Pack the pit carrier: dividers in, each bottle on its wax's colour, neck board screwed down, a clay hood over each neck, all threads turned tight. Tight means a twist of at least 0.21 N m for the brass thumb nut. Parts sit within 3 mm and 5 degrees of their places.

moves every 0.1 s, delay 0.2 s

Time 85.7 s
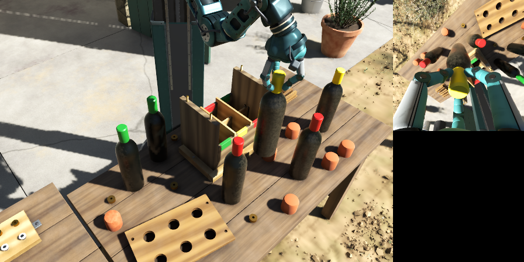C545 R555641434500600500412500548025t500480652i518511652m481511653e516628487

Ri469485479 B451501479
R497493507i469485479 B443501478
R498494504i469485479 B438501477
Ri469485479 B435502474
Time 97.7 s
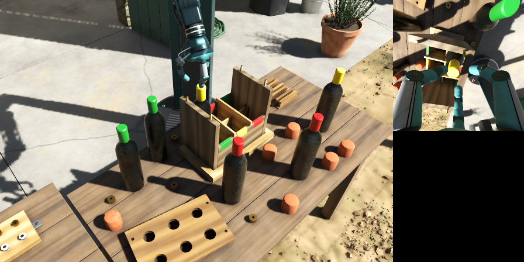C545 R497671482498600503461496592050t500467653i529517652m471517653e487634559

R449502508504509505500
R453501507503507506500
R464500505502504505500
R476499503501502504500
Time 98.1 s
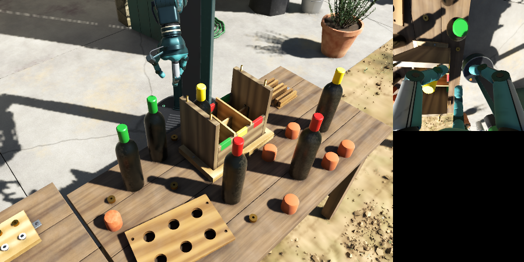C545 R475672485493599509474489596050t500467653i529517652m471517653e479634559

R488499501
hold
hold
hold
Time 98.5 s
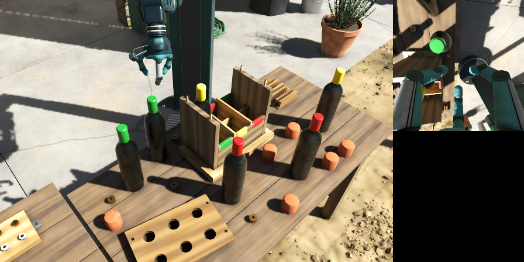C545 R466671487489599511478487597050t500467653i529517652m471517653e476634559

hold
B501500501
B508500511
B521501528
R501501497 B532501544
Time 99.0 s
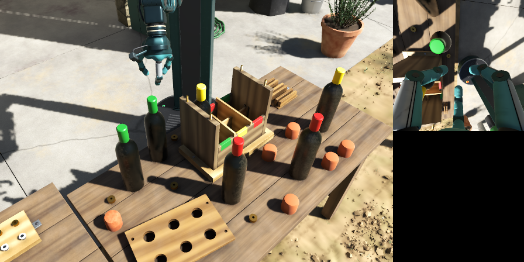C545 R467671486488599510477487596050t500467653i529517652m471517653e477634558

R502503494 B535501547
B528501538
B514500521
hold
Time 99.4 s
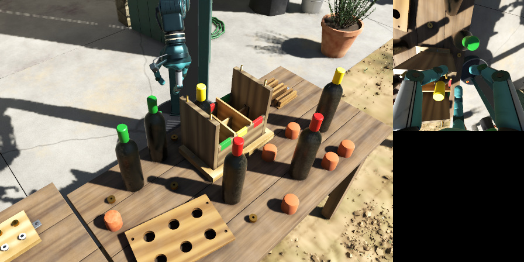C545 R486672469487599509465487593050t500467653i529517652m471517653e486634545

R498494510
hold
hold
R500504494
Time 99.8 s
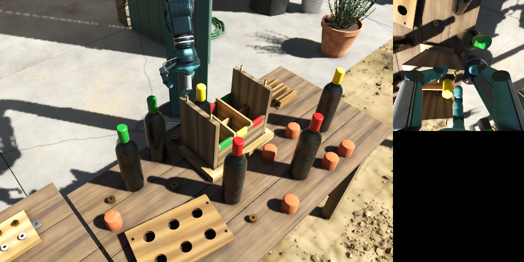C545 R487670472487599508464488593050t500467653i529517652m471517653e487634544

hold
hold
hold
hold
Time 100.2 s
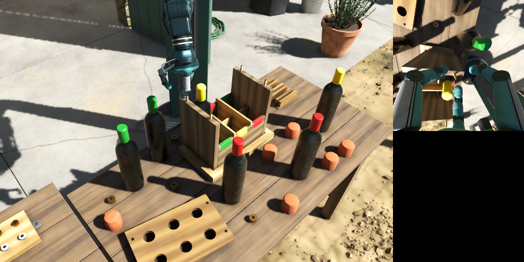C545 R487672469487599509464487593050t500467653i529517652m471517653e487634544

hold
R490502498499502498500
R479504498498504497500
R467504498497507495500
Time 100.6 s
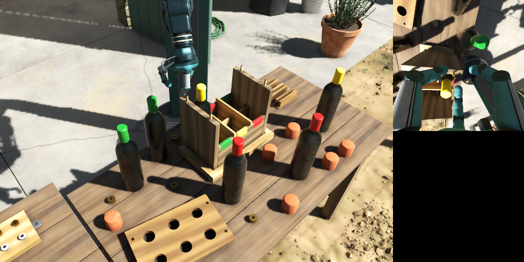C545 R486671470488599508465488593050t500467653i529517652m471517653e486634544

R461503499495509494500
R458501500495509494500
R461500501495508495500
R473504500496506496500
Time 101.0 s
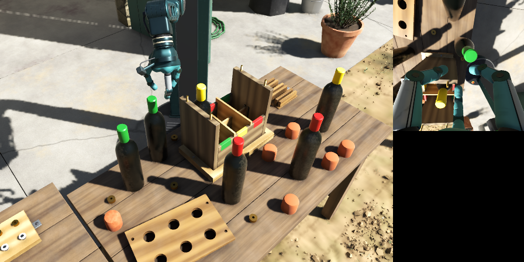C545 R470673470497600503475496597050t500467653i529517652m471517653e477636547

R486509500
R495507500
hold
hold
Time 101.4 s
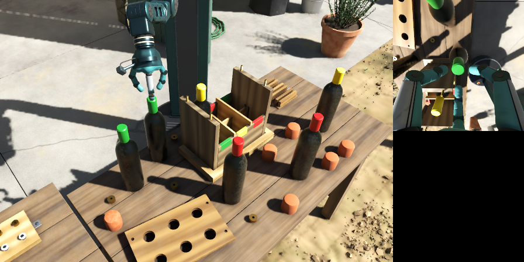C545 R463675470500600500481500598050t500467653i529517652m471517653e472638549

R500507500
R500515499
R501521499
R501522499
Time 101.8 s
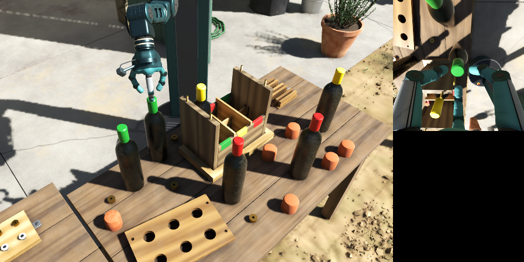C545 R463678470500600500480500598050t500467653i529517652m471517653e472638549

R500523500
R500522500t500503500i498499500m503498500
R500519500m504498499
R500514500t500509497i489494496m512493495
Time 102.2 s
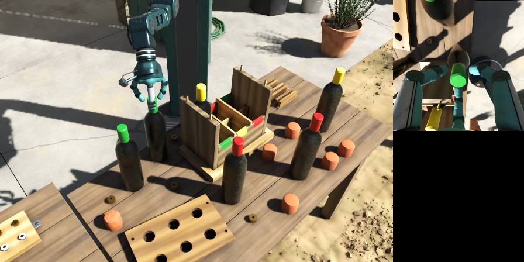C545 R463687469500600500480500598049t500467652i529517652m471517653e473640550

R500508500t500502500i498499500m502499500
Rt500506498i493496498m507496498
Rt500509497i490494496m511494496
Rt500500501i501500501m500500501
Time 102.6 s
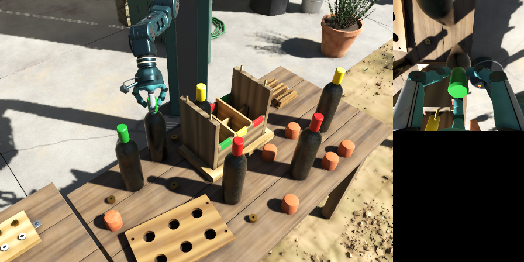C545 R463691469500600500480500598036t500473651i523513651m478513651e473641551

Rt500497502m496502502
Rt500504499i494496498m508495497
Rt500516493i480488490m521488489
Rt500524488i471483482m531482481
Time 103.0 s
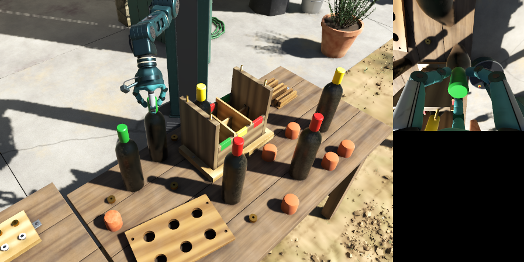C545 R463691469500600500480500598033t500475652i522513651m478513652e473641551

Rt500518491i477487486m526485484
R500499500t500512494i483490491m519489489
R500494500
R500488500
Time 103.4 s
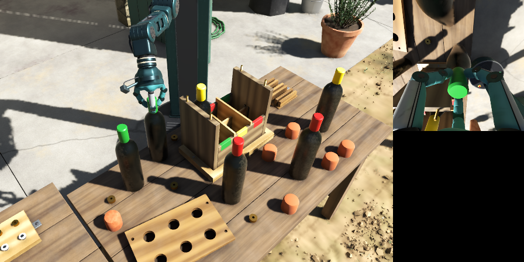C545 R463691469500600500480500598026t500479650i518510650m481511651e473641551

R500481499t500514493i481489489m521488488
R500474499t500516492i478488487m524486486
R500464501t500519491i476486484m526485483
R500462501t500520490i474485483m528484481
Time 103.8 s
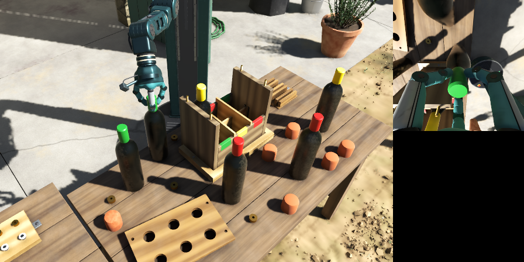C545 R463687469500600500480500598026t500479650i518511650m481511651e473640551

R500468501
R500480502
R500488501
R500492500
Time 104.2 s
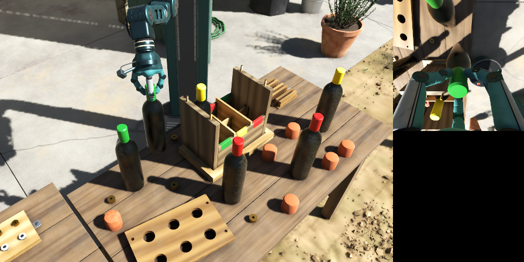C545 R463676469500600500480500598026t500479650i518510650m481511651e472638549

hold
hold
hold
hold
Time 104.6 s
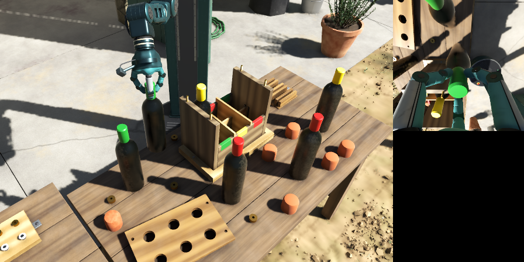C545 R463675469500600500480500598026t500479650i518510650m481511651e472638548

R500495502
R500495503
hold
hold
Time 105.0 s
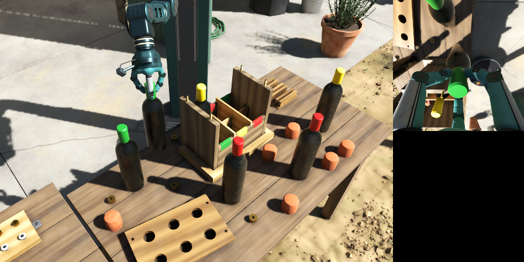C545 R463675469500600500480500598026t500479650i518510650m481511651e472638549

hold
R501491501
R502486499
R504478497500498500500
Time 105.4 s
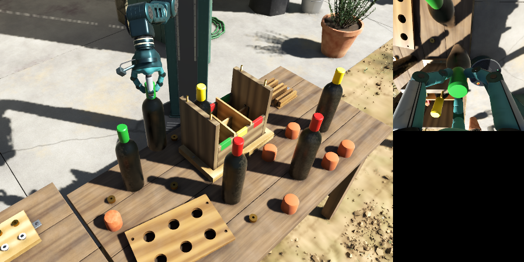C545 R463675470500600500480500598026t500479650i518510650m481511651e472638549

R506470495500497500500
R509461493500495500500
R512454491499494500500
R515449490499493500500
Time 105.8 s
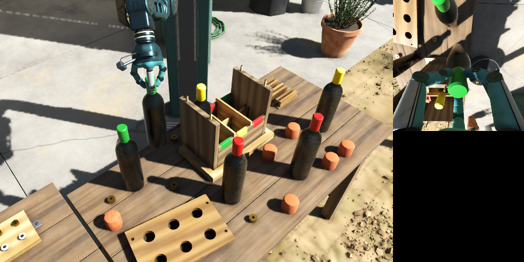C545 R465665467500600501476499597026t500479650i518510650m481511651e472632544

R518447491500493500500
R521447492500492500500
R523447493500492499500
R525448495500492499500
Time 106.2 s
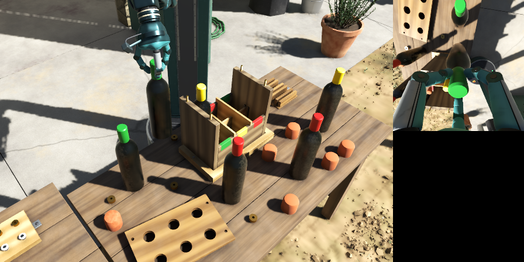C545 R472645462500600500466500594026t500479650i518510650m481511651e475620536

R528450496499492500500
R529454498499491500500
R531458500500491500500
R532463502500491500500
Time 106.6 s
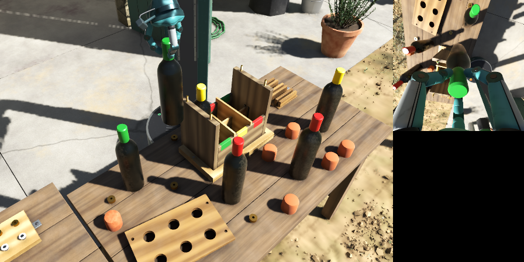C545 R484627460500600500455500589026t500479650i518510650m481511651e480606530

R533468504500490500500
R534474505499489499500
R536479507499489499500
R537485509500488500500
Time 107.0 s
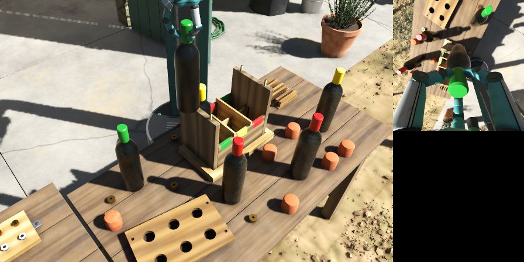C545 R498615460500600500442500582026t500479650i518510650m481511651e487596528

R537491511500488500500
R536497512500488500500
R533502513500488500500
R528508513500490500500
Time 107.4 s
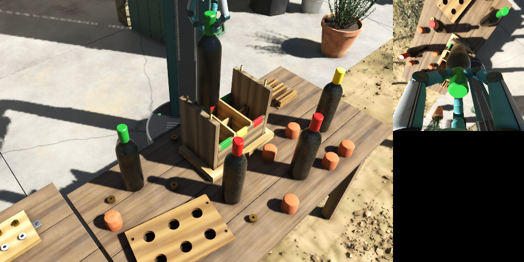C545 R513613463500600500429500570026t500479650i518510650m481511651e495595528

R522514512499492499500
R515521508500493499500
R508526505500495500500
R501532502500497500500
